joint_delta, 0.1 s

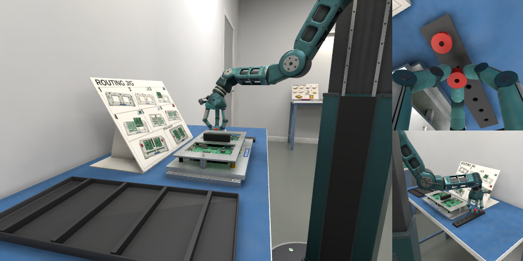R joints 77 19 72 35 -71 116, 237 -424 48, 0 0 -100, -94 33 0, 20, tips 0 -19 152, 15 9 152, -16 9 152. Torso joints 833. Base. Camera 839 264 232, -57 -80 -21, -81 58 -2

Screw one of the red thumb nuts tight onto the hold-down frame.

R500508558513387458485t500512494i483490490m516491491
